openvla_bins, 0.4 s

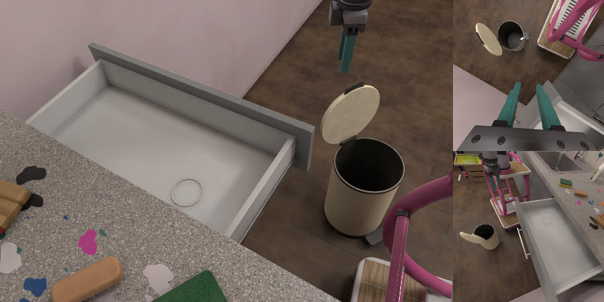R 254 -196 802, 11 60 79, -7 80 -60, 32. Camera 1618, -11 -60 -79

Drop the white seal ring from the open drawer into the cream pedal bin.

65 172 123 121 93 82 103
